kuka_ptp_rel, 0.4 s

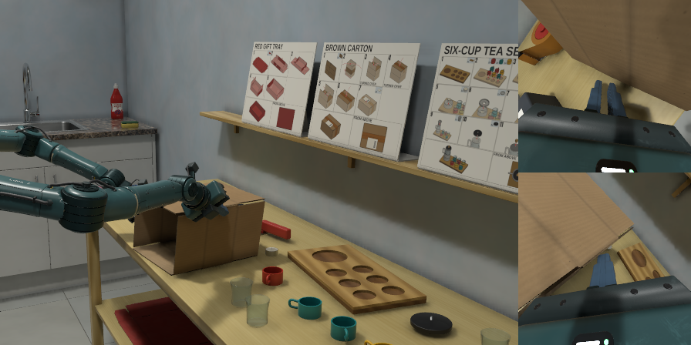R joints 78 22 -84 65 -103 25 -41, 711 -22 175, 66 58 -48, 73 -33 60, 0. L joints 74 60 -99 89 -119 22 -16, 605 309 49, 69 -26 -68, -69 -52 -51, 12. Torso joints 361. Base. Camera 286 -1507 616, 33 92 -21, 94 -33 1

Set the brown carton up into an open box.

R: PTP_REL {A1 0.02, A2 -0.04, A3 0.00, A4 -0.05, A5 0.02, A6 0.03, A7 -0.02}
L: PTP_REL {A1 4.29, A2 11.44, A3 1.67, A4 18.94, A5 -4.65, A6 14.98, A7 1.87}
L: GRIP(30.0)
